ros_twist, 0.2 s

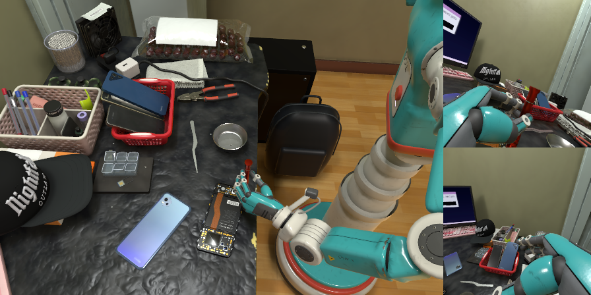R 422 -94 344, -5 79 -61, 99 10 5, 63, tips 10 -8 81, 14 69 82, 3 70 83, -8 70 80, -19 69 68. L 333 238 93, 49 -86 -10, -85 -45 -28, 6, tips 13 -26 81, 13 -43 84, 2 -41 84, -8 -38 80, -14 -26 40. Camera 300 585 632, 15 -59 -80, -96 -27 2

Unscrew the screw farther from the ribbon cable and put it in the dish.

right_twist: {linear: {x: 0.000, y: 0.000, z: 0.000}, angular: {x: 0.00, y: 0.00, z: 0.00}}
right_gripper: {position: 0.063}
right_thumb: {thumb_x: 0.000, thumb_y: 0.000, thumb_z: 0.000}
right_index: {index_x: 0.000, index_y: 0.000, index_z: 0.000}
right_middle: {middle_x: 0.000, middle_y: 0.000, middle_z: 0.000}
right_ring: {ring_x: 0.000, ring_y: 0.000, ring_z: 0.000}
right_little: {little_x: 0.000, little_y: 0.000, little_z: 0.000}
left_twist: {linear: {x: -0.001, y: -0.002, z: 0.001}, angular: {x: -0.02, y: 0.01, z: 0.65}}
left_gripper: {position: 0.000}
left_thumb: {thumb_x: 0.000, thumb_y: 0.000, thumb_z: 0.000}
left_index: {index_x: 0.000, index_y: 0.000, index_z: 0.000}
left_middle: {middle_x: 0.000, middle_y: 0.000, middle_z: 0.000}
left_ring: {ring_x: 0.000, ring_y: 0.000, ring_z: 0.000}
left_little: {little_x: 0.000, little_y: 0.000, little_z: 0.000}
